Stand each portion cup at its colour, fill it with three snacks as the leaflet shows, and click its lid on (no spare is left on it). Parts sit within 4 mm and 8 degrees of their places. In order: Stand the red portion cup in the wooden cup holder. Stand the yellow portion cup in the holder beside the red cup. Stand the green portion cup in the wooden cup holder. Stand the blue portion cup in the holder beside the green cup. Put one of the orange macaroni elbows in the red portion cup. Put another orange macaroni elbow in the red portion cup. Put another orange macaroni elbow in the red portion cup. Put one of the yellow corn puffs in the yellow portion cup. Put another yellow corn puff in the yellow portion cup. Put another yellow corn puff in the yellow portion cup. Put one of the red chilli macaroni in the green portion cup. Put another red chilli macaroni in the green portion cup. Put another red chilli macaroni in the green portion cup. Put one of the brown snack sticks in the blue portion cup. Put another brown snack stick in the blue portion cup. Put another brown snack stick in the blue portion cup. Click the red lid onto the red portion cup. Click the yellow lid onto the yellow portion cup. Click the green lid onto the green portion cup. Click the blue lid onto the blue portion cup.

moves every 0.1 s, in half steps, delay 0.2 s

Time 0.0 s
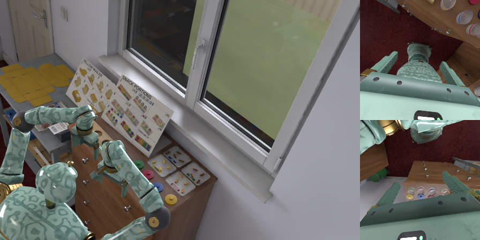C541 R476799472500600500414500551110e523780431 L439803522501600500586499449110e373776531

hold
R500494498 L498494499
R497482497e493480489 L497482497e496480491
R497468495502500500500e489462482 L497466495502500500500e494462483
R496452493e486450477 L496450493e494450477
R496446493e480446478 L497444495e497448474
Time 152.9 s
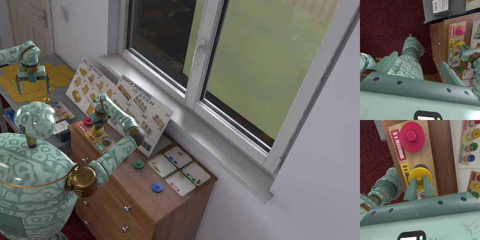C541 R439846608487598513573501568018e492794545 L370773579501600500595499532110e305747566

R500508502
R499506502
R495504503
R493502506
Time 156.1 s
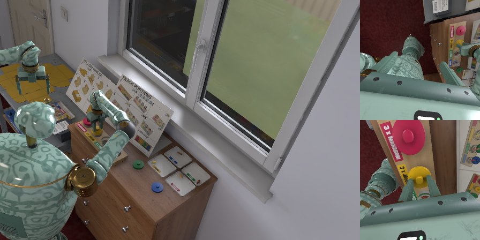C541 R439849609500600500573501568034e481790551 L369773579501600500595499532110e305747566

R604492430
R605498426
R603500426
R605498426498500499500
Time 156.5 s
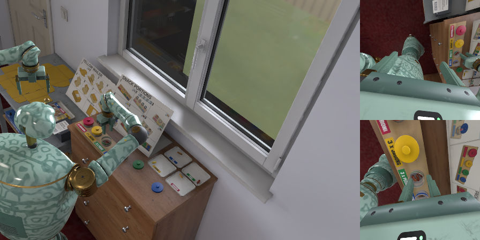C541 R456843598499600500573500568034e498786538 L370773579501600500595499532110e305747566

R605500427
R607504427
R605514427
R596524432
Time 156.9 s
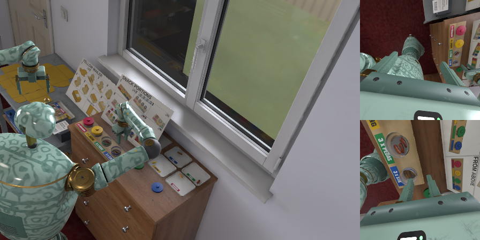C541 R478843583500600500573500568034e513786519 L370773579501600500595499532110e305747566

R573540448
R549546465
R525530483
R507510494
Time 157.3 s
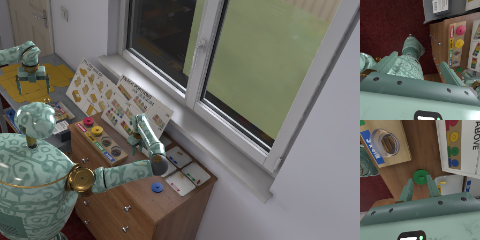C541 R498848569499600500573500568034e522791501 L370773579501600500595499532110e305747566

R500500498
hold
R499506496
R498528490
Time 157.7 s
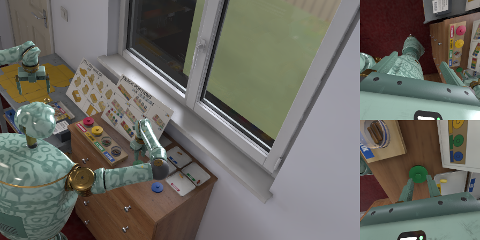C541 R501852567500600499573501568034e523793499 L370773579501600500595499532110e305747566

R494548485
R495548489
R499536494
R500518498
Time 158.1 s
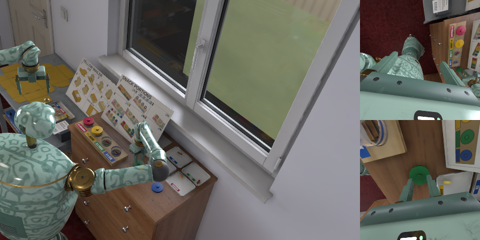C541 R500859565500600499573501568034e523796498 L370773579501600500595499532110e305747566

hold
hold
hold
hold
hold
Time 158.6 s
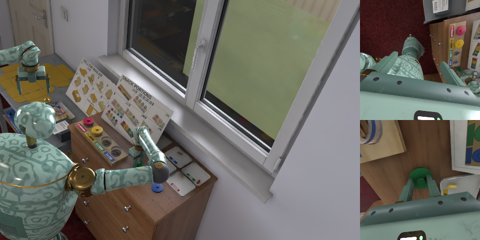C541 R500863565500600499573500568034e523797498 L370773579501600500595499532110e305747566

hold
R502498500500500500476
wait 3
R498492499
R498462499
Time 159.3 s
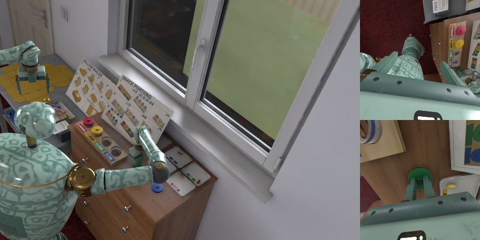C541 R500862565500600499573501568018e523797498 L370773579501600500595499532110e305747566

R494428501500500502500
R477408514503500505500
R454410528506500507500
R425436544508500506500
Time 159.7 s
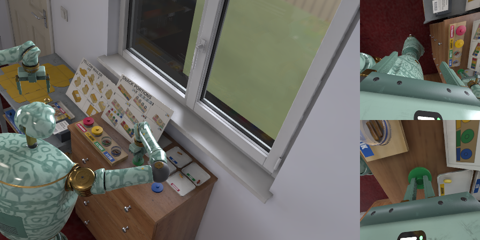C541 R499852565499600500573501568018e523795497 L370773579501600500595499532110e305747566

R403464556508500508500
R390484563508500508500e470486578
R390496563509500510500e467492579
R390506563511500510500
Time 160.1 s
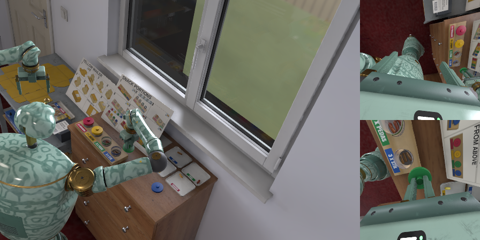C541 R483840575494600505573501568018e520789506 L370773579501600500595499532110e305747566

R396516560511500510500
R414526549
R441532536505500505500
R470522518
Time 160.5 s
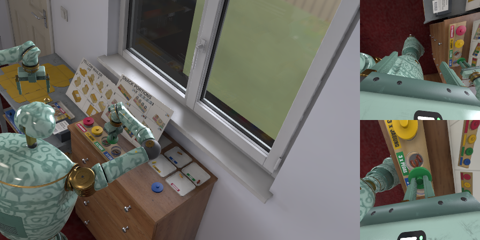C541 R460842588488599511573501568018e512789523 L370773579501600500595499532110e305747566

hold
hold
hold
R500502500
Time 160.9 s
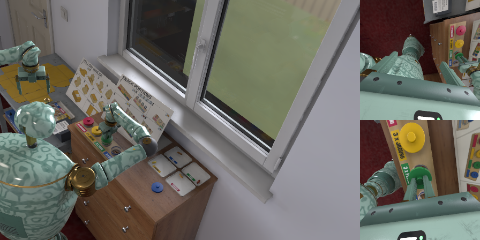C541 R455846592487598513573501569018e508791529 L370773579501600500595499532110e305747566

R500506500
R502508500
R502510500
R500510500
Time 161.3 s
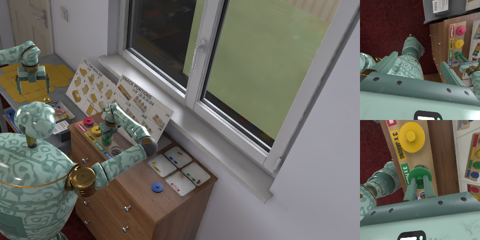C541 R455847592487598513573501569018e508792529 L370773579501600500595499532110e305747566

R499508502
R495504505
R493500506
R493500506
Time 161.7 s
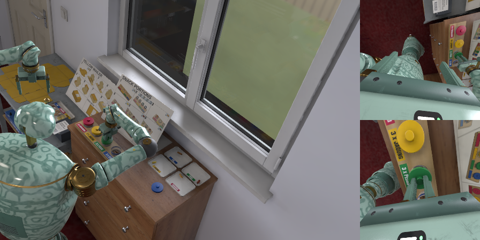C541 R455849592487598513573501568018e508793530 L370773579501600500595499532110e305747566

R495500505
R497502503497500497500
R498504500492500492500
R498504500489500488500
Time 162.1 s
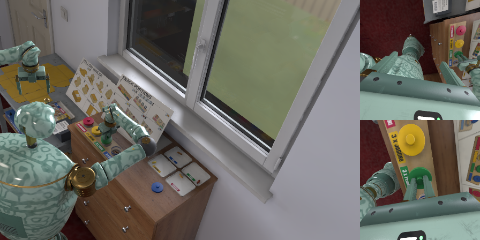C541 R454849593487598512573501568018e507793531 L370773579501600500595499532110e305747566

R498504500486500487500
R500504498486500485500
R501506498489500488500
R501508498494500493500
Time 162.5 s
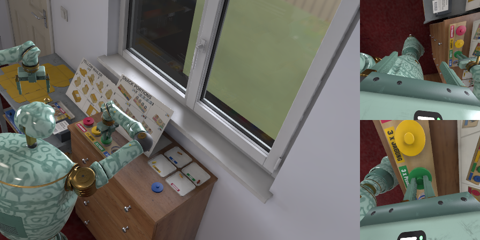C541 R453850594497600502573501568018e501790537 L370773579501600500595499532110e305747566

R501510498
R501516498
R501520498498500500500
R501522498
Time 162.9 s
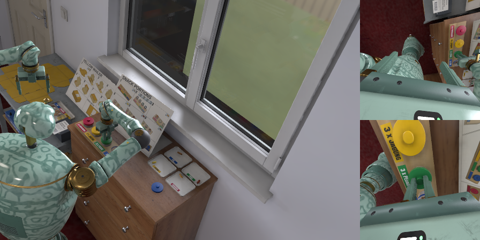C541 R454850593500600500573500568018e499789538 L369773579501600500595499532110e305747566

R501522498
R502500500
hold
R500502500500500500500
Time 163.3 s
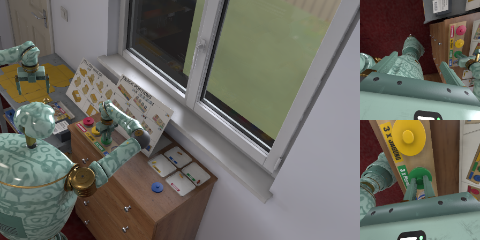C541 R454851593500600500573500568018e499789538 L369773579501600500595499532110e305747566

hold
hold
hold
R500500498498500500516
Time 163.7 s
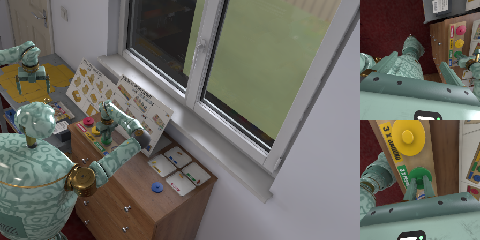C541 R454851593500600500573500568018e499789538 L370773579501600500595499532110e305747566

hold
hold
hold
R505494495
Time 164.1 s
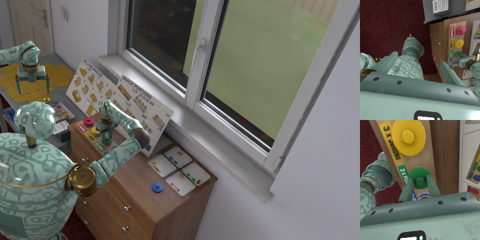C541 R454851593500600499573500568034e499789538 L370773579501600500595499532110e305747566

R518468483
R539450465
R569460439
R593480418
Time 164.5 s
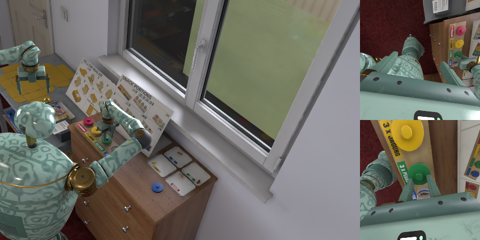C541 R456847591500600499573500568034e500788537 L369773579501600500595499532110e305747566

R603494411
R605498409
R605498409
R603498410
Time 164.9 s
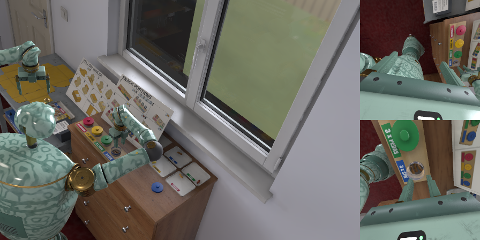C541 R475843575500600500573500568034e514785518 L370773579501600500595499532110e305747566

R603498410
R605500409
R605500409
R605504409
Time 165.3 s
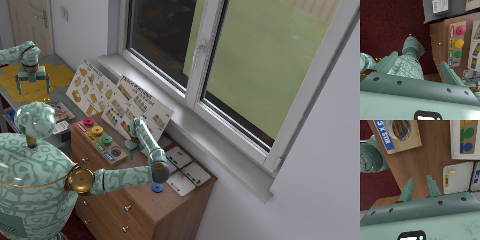C541 R497843556499600500573501569034e523790492 L370773579501600500595499532110e305747566

R601512410
R595526418
R574542435
R549546458
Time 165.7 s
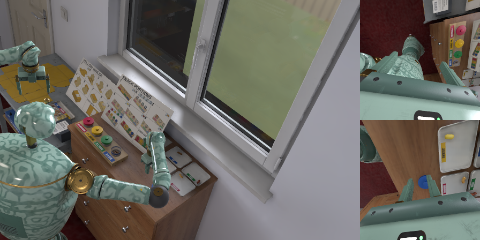C541 R519845537499600500573501569034e524800469 L370773579501600500595499532110e305747566

R524530479
hold
hold
hold
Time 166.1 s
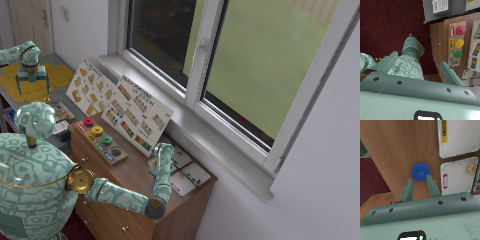C541 R527852530499600499573501568034e522807459 L370773579501600500595499532110e305747566

R500526500
R500550502
R500552500
R498536500
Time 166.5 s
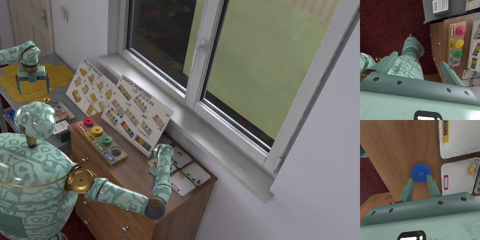C541 R527856530500600499573501568034e522807459 L370773579501600500595499532110e305747566

R498518500
hold
R500500498
hold
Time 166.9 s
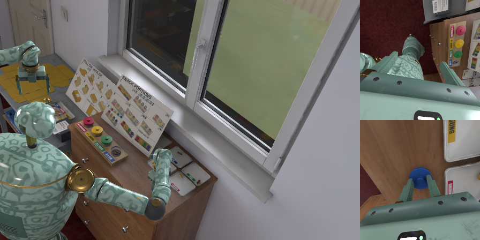C541 R527863530500600499573501568034e522808459 L370773579501600500595499532110e305747566

hold
hold
R500498500500500500476
hold
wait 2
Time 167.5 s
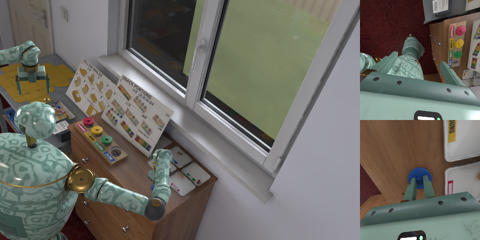C541 R527862530500600499573501568018e522808459 L370773579501600500595499532110e305747566

R500478500
R500442500
R486414510502500501500
R462402528505500505500
R435418552506500507500
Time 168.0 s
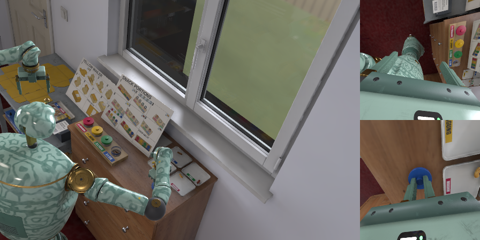C541 R528857530500600499573501568018e522807459 L370773579501600500595499532110e305747566

R413450570506500507500e510454563
R399478580506500507500e508448570
R393492583508500508500e504450580
R391498584508500508500e499454585
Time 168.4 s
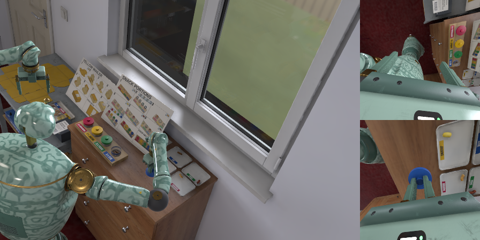C541 R515841540496600503573501568018e524800468 L370773579501600500595499532110e305747566

R391502584508500508500
R393504583508500508500
R391510584509500510500
R402518575508500508500
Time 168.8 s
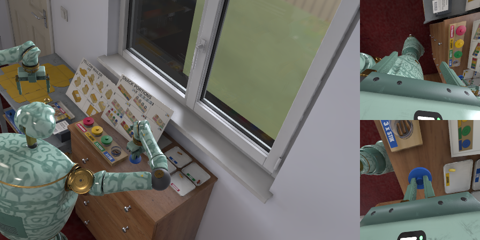C541 R493840557492599507573501568018e524790487 L370773579501600500595499532110e305747566

R420530560508500506500
R450530538
R477516516
hold
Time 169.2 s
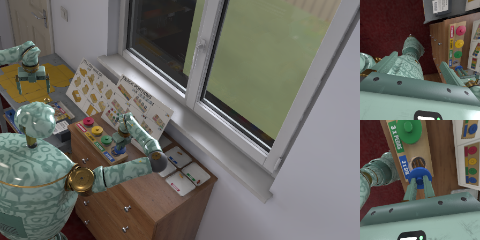C541 R473844573488599512573501569018e520788506 L369773579501600500595499532110e305747566

hold
hold
R500502500
R500508502
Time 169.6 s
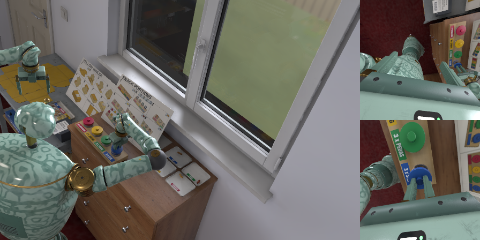C541 R470846575487598513573501569018e519789509 L370773579501600500595499532110e305747566

R500510502
R499510502
R499508502
R497506503
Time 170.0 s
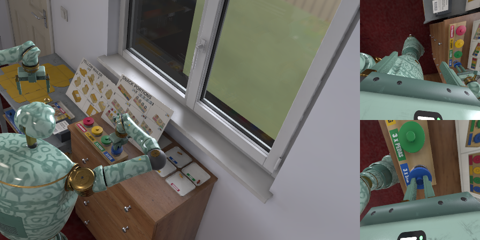C541 R470847575487598513573501569018e519789509 L370773579501600500595499532110e305747566

R495502505
R493500506
R493500506
R495502503498500499500
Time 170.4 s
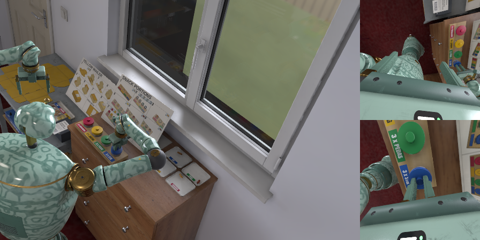C541 R470849576487598513573501569018e518790511 L370773579501600500595499532110e305747566

R497502503495500495500
R498504500492500492500
R498504500489500488500
R500504500486500485500
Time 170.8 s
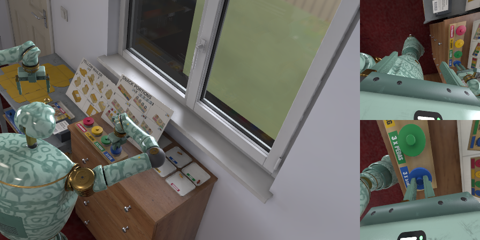C541 R469849577488599511573501569018e517789513 L370773579501600500595499532110e305747566

R500504500486500485500
R501506498489500490500
R501510498
R501514498
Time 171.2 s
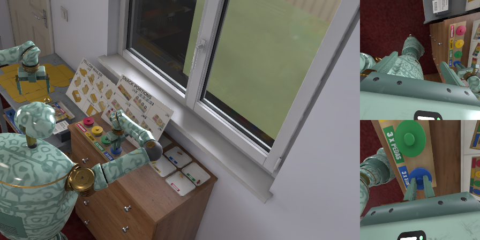C541 R469850577499600501573500568018e512786521 L369773579501600500595499532110e305747566

R501518498
R501520498
R500522498
R500500500
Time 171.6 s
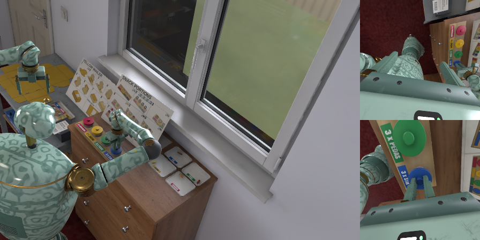C541 R469851577500600500573500568018e512786521 L369773579501600501595499532110e305747566

hold
hold
hold
hold
